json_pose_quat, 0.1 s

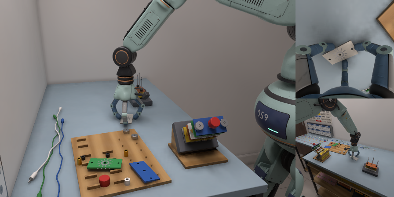R 528 -268 5, 0 0 -100, 98 21 0, 54, tips 0 -36 137, 30 17 136, -30 17 136. Base. Camera 708 654 405, -26 -91 -32, -96 28 0
{"arm": {"position": [0.528, -0.268, 0.005], "rotation": [0.002, -0.627, -0.779, -0.001], "gripper": 0.054, "thumb": [0.000, -0.036, 0.137], "index": [0.030, 0.017, 0.136], "middle": [-0.030, 0.017, 0.136]}, "base": [0.000, 0.000, 0.000]}

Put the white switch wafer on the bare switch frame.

{"arm": {"position": [0.528, -0.268, 0.000], "rotation": [0.002, -0.627, -0.779, -0.003], "gripper": 0.046, "thumb": [0.000, -0.031, 0.132], "index": [0.026, 0.015, 0.132], "middle": [-0.027, 0.016, 0.133]}}
